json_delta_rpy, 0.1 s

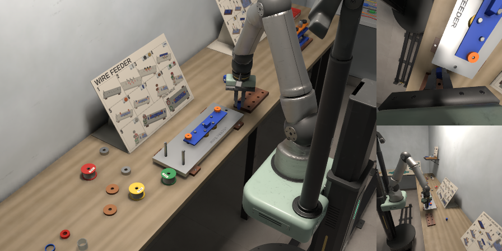R 382 -214 71, 0 -1 -100, 87 49 0, 13. Base. Camera -342 1155 1201, 45 -63 -63, -82 -58 0

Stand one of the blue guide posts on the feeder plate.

{"arm": {"position": {"x": 5.1, "y": 2.5, "z": -0.1}, "rotation": {"roll": 0.0, "pitch": 0.0, "yaw": 7.6}, "grip": 0.00}}
